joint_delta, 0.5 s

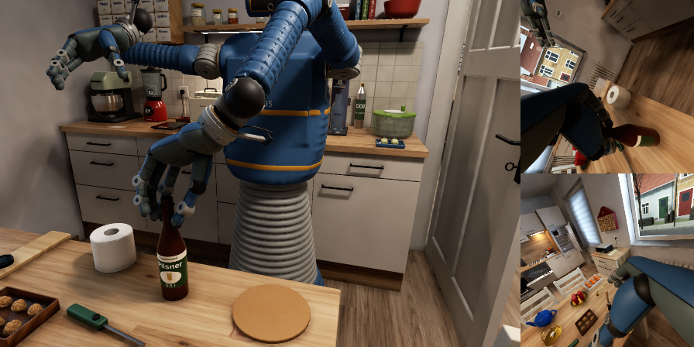R joints 139 83 64 141 -124 -81 134, 602 -419 1266, 64 38 -67, 51 -86 0, 154, tips 26 -17 196, 37 167 199, 7 168 200, -22 168 194. L joints 116 -10 7 64 59 -47 -148, 829 -45 968, 44 -15 -88, 33 95 0, 27, tips 26 -42 198, 37 -96 200, 7 -95 200, -22 -96 194. Torso joints 307. Camera 1414 344 1293, -91 -27 -32, -28 96 0

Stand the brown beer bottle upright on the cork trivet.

L500500500500500500500496t500499500i501500500m500510500r500510500
